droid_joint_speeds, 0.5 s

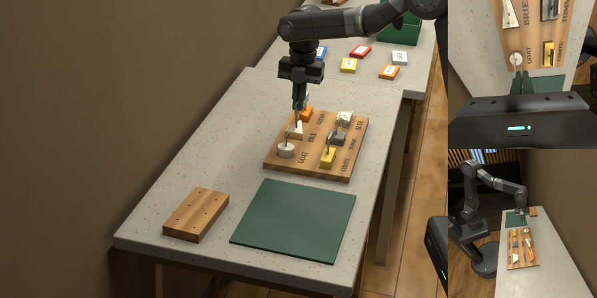R joints 36 38 69 3 74 -106, 477 -366 174, 2 5 -100, -94 34 0, 3. Torso joints 449. Base. Camera 717 1394 991, -3 -88 -48, -100 1 3

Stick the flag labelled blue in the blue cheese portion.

[0.42, 0.09, -0.16, 0.00, 0.09, -0.45, 1.00, 0.000, 0.000, 0.000, 0.000]
